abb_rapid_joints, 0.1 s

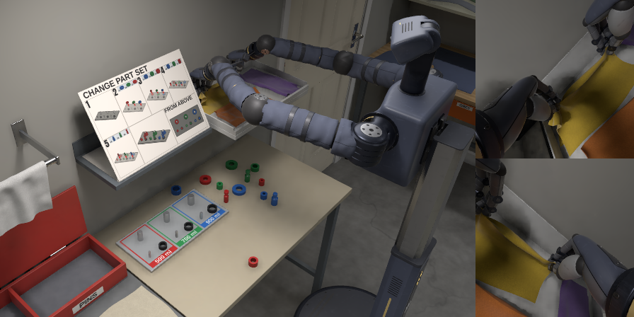R joints 81 11 -66 54 40 -63 40, 783 -72 439, 19 0 -98, 98 5 19, 0, tips 16 40 124, 21 51 126, 4 47 125, -12 47 122, -27 49 110. L joints 96 20 -99 53 85 -41 19, 782 108 444, 17 -6 -98, -92 33 -18, 0, tips 15 -45 122, 22 -56 126, 5 -54 125, -13 -48 122, -27 -50 109. Torso joints 900. Base. Camera -315 1376 1431, 46 -64 -62, -79 -61 4
T_ROB_R: MoveAbsJ [80.6,10.9,-66.0,53.8,39.8,-63.3,39.7], vmax, fine, tool0;
T_ROB_R: g_MoveTo 0.0;
T_ROB_R: Set_thumb [15.6,40.1,124.1];
T_ROB_R: Set_index [21.5,51.2,125.9];
T_ROB_R: Set_middle [4.1,47.1,125.4];
T_ROB_R: Set_ring [-12.4,46.8,122.0];
T_ROB_R: Set_little [-27.1,49.2,109.5];
T_ROB_L: MoveAbsJ [95.8,20.0,-99.4,53.4,84.6,-41.4,19.5], vmax, fine, tool0;
T_ROB_L: g_MoveTo 0.0;
T_ROB_L: Set_thumb [14.8,-45.0,122.2];
T_ROB_L: Set_index [21.9,-55.8,125.9];
T_ROB_L: Set_middle [4.8,-53.9,125.1];
T_ROB_L: Set_ring [-12.8,-48.2,121.7];
T_ROB_L: Set_little [-27.4,-50.1,109.1];
Set_torso [899.6];
Set_base [0.0,0.0,0.0];

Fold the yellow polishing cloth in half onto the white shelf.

T_ROB_R: MoveAbsJ [80.6,11.0,-66.5,53.8,39.8,-62.9,40.0], vmax, fine, tool0;
T_ROB_R: g_MoveTo 0.4;
T_ROB_R: Set_thumb [20.8,78.5,101.5];
T_ROB_R: Set_index [17.9,25.8,113.2];
T_ROB_R: Set_middle [4.9,35.0,118.1];
T_ROB_R: Set_little [-27.0,49.2,109.5];
T_ROB_L: MoveAbsJ [95.5,19.8,-99.4,52.9,84.5,-41.0,19.4], vmax, fine, tool0;
T_ROB_L: Set_thumb [20.3,-76.9,103.2];
T_ROB_L: Set_index [19.0,-33.1,115.4];
T_ROB_L: Set_middle [5.0,-42.7,119.3];
T_ROB_L: Set_ring [-12.8,-49.0,121.7];
T_ROB_L: Set_little [-27.0,-50.8,109.1];
